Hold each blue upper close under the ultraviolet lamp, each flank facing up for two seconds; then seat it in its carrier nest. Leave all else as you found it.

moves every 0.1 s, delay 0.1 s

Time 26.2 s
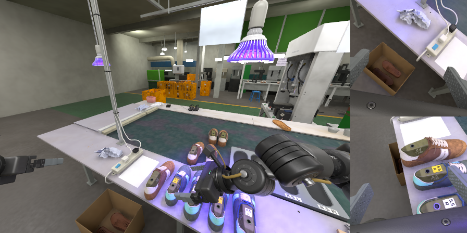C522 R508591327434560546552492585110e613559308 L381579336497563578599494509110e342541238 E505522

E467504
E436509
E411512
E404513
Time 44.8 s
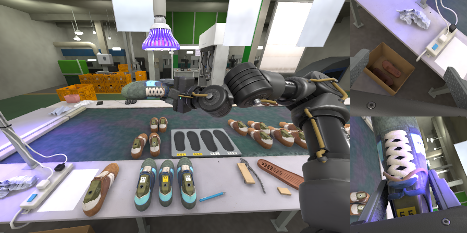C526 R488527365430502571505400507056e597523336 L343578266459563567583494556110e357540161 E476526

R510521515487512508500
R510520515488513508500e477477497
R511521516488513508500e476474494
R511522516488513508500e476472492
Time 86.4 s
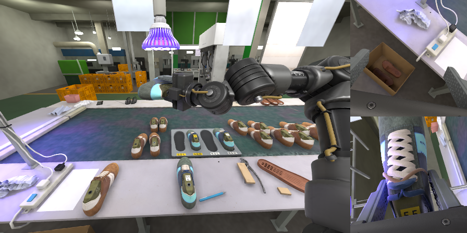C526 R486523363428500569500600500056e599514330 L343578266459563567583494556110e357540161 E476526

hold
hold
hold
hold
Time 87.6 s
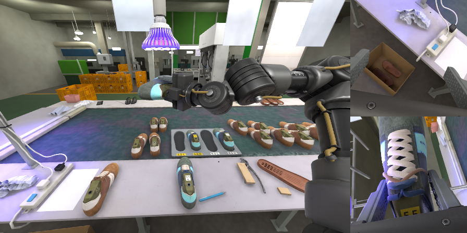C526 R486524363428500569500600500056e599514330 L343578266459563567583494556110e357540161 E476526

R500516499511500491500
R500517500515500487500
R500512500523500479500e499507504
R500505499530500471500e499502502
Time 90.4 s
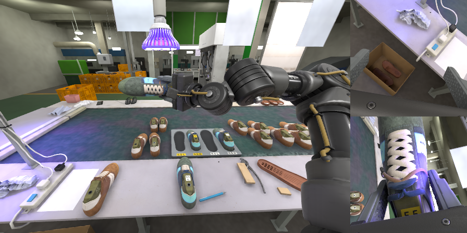C526 R486524363428500569500400500056e598518333 L343578266459563567583494556110e357540161 E476526

R500498499500500500500
hold
R500498499
hold
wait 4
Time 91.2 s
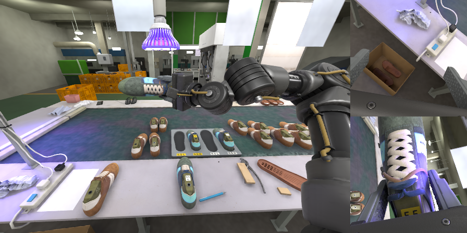C526 R486523363428500569500400500056e598518333 L343578266459563567583494556110e357540161 E476526

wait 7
R501501501499501501500
R501504503497503503500
R501509507495506504500
R501514510492508505500
R501519512489510507500
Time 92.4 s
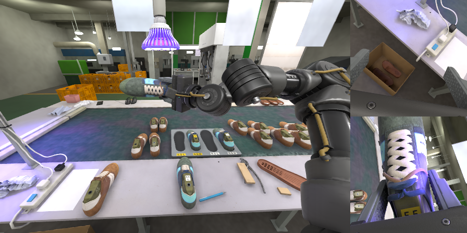C526 R487526364431501572503400504056e595516333 L343578266459563567583494556110e357540161 E476526

R502521514488512508500
R504522515488513508500
R504523515487513508500e461471491
R504523515487513509500e461467485
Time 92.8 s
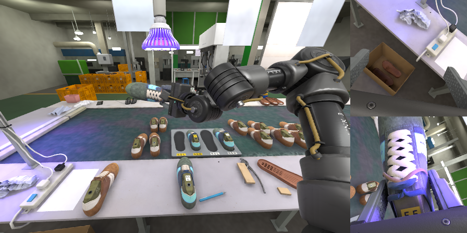C526 R488535370443507582516403519056e583508333 L343578266459563566583494556110e357540161 E476526

R505523516487513509500e461468482
R506523516488513508500e464478488
R507524516487513508500e468486491
R507525516487513508500e471491494
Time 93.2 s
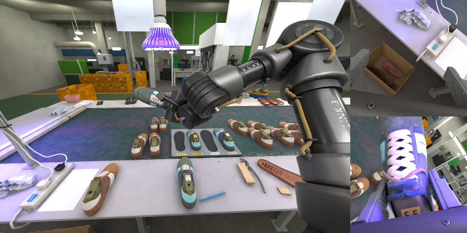C526 R489545377457516589532411532056e568497328 L343578266459563567583494556110e357540161 E476526

R507525516487513509500e476497498
R506525515487513509500
R507526515487513508500
R507526515487513508500
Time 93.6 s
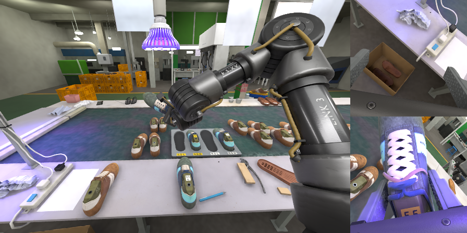C526 R492555383471529591549423541056e559495328 L343578266459563567583494556110e357540161 E476526

R507526515488513508500
R507525515488512509500
R507525515488512509500
R508525515487512509500
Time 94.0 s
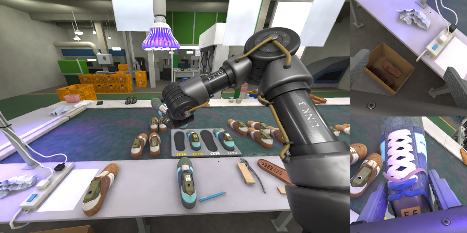C526 R495567390483543588565438543056e555501332 L343578266459563566583494556110e357540161 E476526

R508526515487512508500
R508526515488512508500
R508527515488513508500
R508527515488513509500
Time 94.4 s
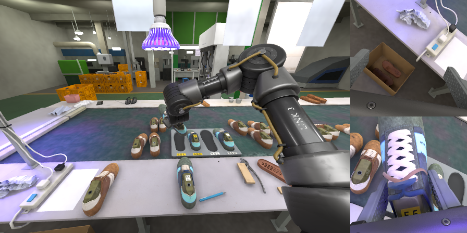C526 R498578397492558581579454540056e556508338 L343578266459563567583494556110e357540161 E476526

R509527516488512509500
R510526516488512509500
R510526516488513508500
R509527516488513508500
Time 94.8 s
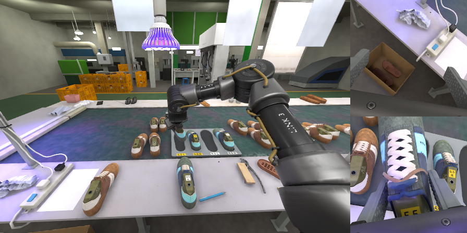C526 R501590404498572570591472531056e557517343 L343578266459563567583494556110e357540161 E476526

R508527516488512509500
R510527516488512509500
R511526516488512508500
R510524515489511507500
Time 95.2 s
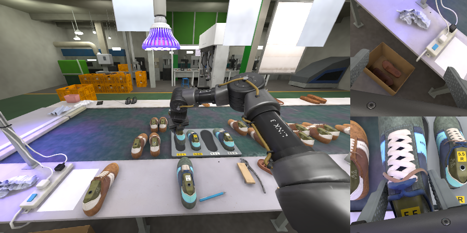C526 R505603411500583555598488518056e557526347 L343578266459563567583494556110e357540161 E476526

R508520513491509507500
R505514509494507505500
R504507505497505503500
R502502502
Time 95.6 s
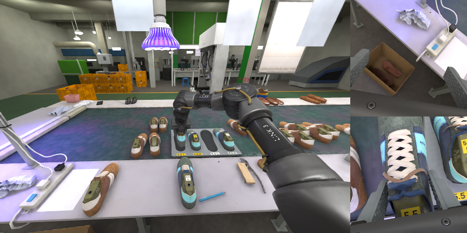C526 R509612416498590543600499505056e556534349 L343578266459563566583494556110e357540160 E476526

hold
R500497499500500500500
hold
hold
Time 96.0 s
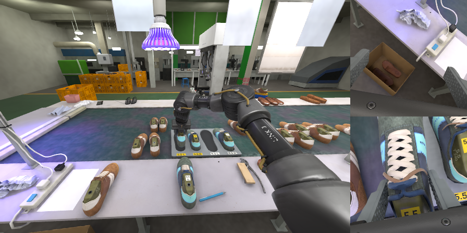C526 R509613417498591542600501503056e555535350 L343578266459563567583494556110e357540161 E476526

R500502503
R500506509
R500514517
R499520524
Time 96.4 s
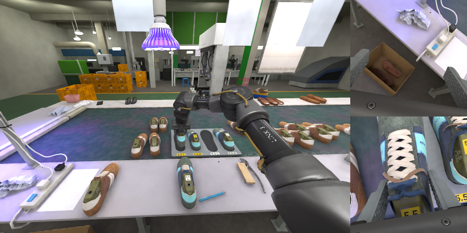C526 R509615419498591541600501503056e554536350 L343578266459563567583494556110e357540161 E476526

R499526528
R498528529501500499500
R499528524
R499526517
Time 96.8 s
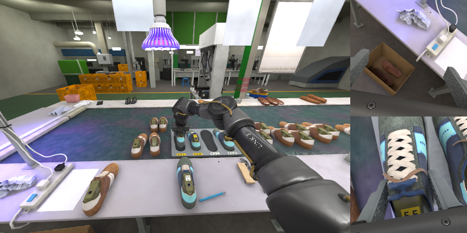C526 R509625430498591541600500503056e543547351 L343578266459563566583494556110e357540161 E476526

R500523510
R500519505
R500514502
R500510500
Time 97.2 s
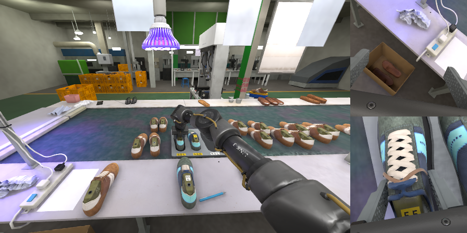C526 R509636435499591541600500503056e535559350 L343578266459563566583494556110e357540161 E476526

R500506499
R500504500500500500525
R500502500
hold
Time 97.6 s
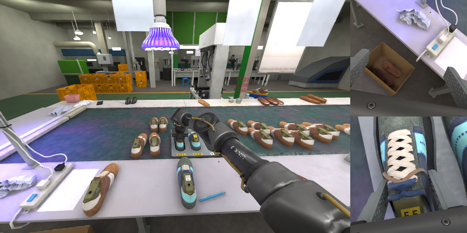C526 R508640435499591541600500503056e533562350 L343578266459563567583494556110e357540161 E476526

hold
hold
hold
hold
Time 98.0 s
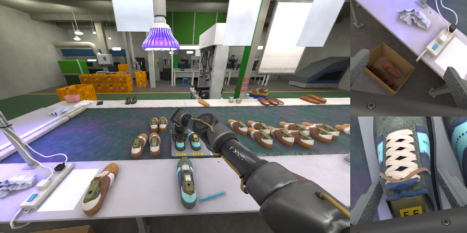C526 R509640435499591542600500503081e533562350 L343578266459563567583494556110e357540161 E476526

R500496499
R500491499
R500482496
R501474492
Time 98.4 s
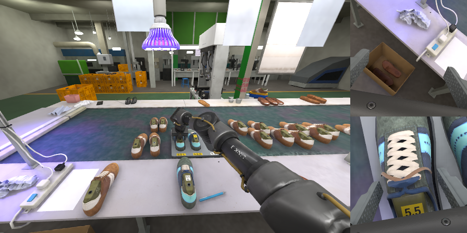C526 R508638435499591542600500503081e534561350 L343578266459563567583494556110e357540161 E476526

R502464487
R501459481
R500459473
R498464466499500500510
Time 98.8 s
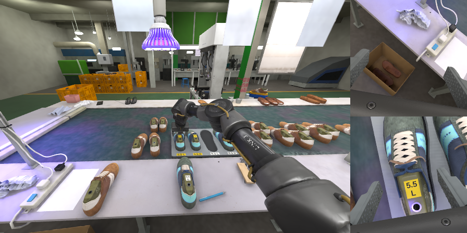C526 R508623429499591542600500503081e543548352 L343578266459563567583494556110e357540161 E476526

R497473460
R497481455
R497487450
R497491447
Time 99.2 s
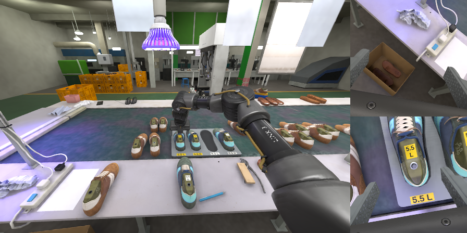C526 R507612412499591542600500503091e556536350 L343578266459563567583494556110e357540161 E476526

R499494446e516485495
R501497445e512481493
R502498445e507478492
R504500445498500500500e503477491
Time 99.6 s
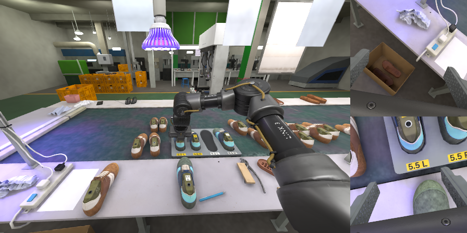C526 R507610390499591542600500503091e563529348 L343578266459563567583494556110e357540161 E476526

R505501445e501480492
R507503445e496479491
R508504446e492480491
R509505447e489484493
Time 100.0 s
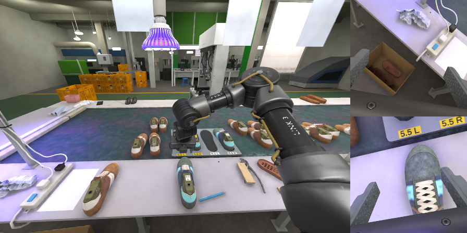C526 R509610368498591542600500503091e564521345 L343578266459563567583494556110e357540161 E476526

R509505453e488490495
R508505461e487492496
R506505473e487492496
R504503483e490491495
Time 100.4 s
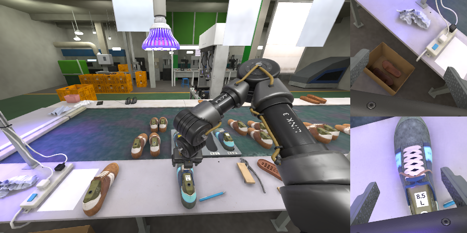C526 R512611350498591541600501504091e559515342 L343578266459563567583494556110e357540161 E476526

R502502491e494494497
hold
hold
hold
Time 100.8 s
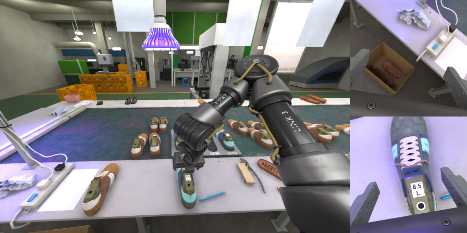C526 R513612347498591541600500503091e556513341 L343578266459563567583494556110e357540161 E476526

hold
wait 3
R500501501
hold
R500500500
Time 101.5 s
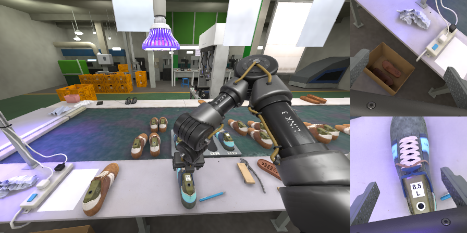C526 R513612347499591541600500503091e556513341 L343578266459563567583494556110e357540161 E476526

hold
hold
R500505500
R500512501
R501521503499500500500
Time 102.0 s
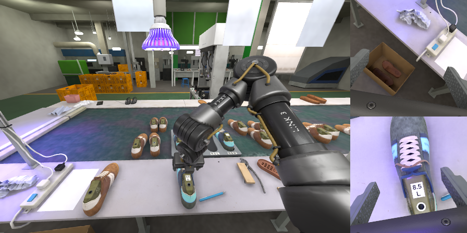C526 R512614347499591541600500503091e556513341 L343578266459563567583494556110e357540161 E476526

R501528505
R502532505
R502531504500501500500
R501525503
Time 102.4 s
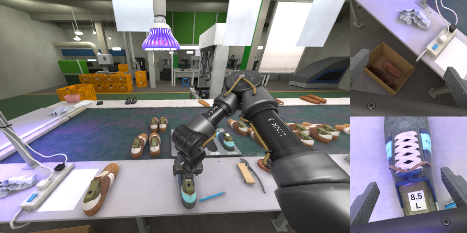C526 R513625348499592540600500503091e554523346 L343578266459563567583494556110e357540161 E476526

R500520502e494515505
R500516501
R501513501
R500510501
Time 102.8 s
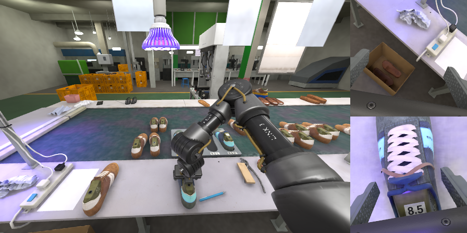C526 R513633349499592540600500502091e552530349 L343578266459563567583494556110e357540161 E476526

R500509501
R500506501
R500504500
hold
